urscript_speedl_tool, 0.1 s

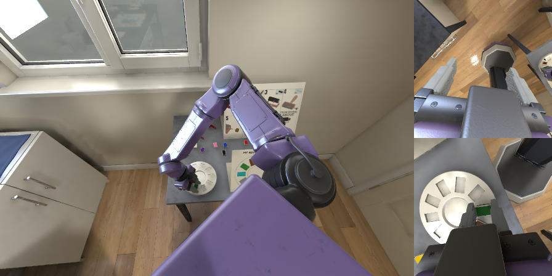R -50 691 231, 40 91 -9, -23 0 -97, 29. L -510 299 31, 0 100 0, 74 0 67, 94. Base. Head -42 54. Camera 736, 0 81 59, 100 0 0

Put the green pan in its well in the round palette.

speedl(in_tool([-0.010, -0.001, 0.022, 0.00, 0.00, 0.00]), a=5) # right
rq_move(187) # right
speedl(in_tool([0.000, 0.000, 0.000, 0.00, 0.00, 0.00]), a=5) # left
rq_move(0) # left
set_base([0.000, 0.000, 0.00])
set_head([0.00, 0.00])
